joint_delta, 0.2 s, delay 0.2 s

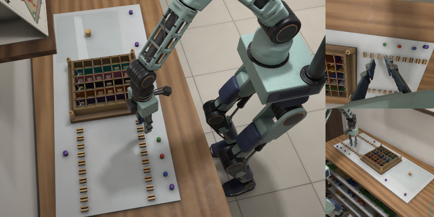R joints -6 38 11 102 -12 41 5, 514 125 118, 1 -1 -100, -33 94 -1, 34. Torso joints 383. Base. Camera 602 793 1231, -12 -54 -83, -97 22 0

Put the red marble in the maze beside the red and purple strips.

R419503521526479477524500 B500500500
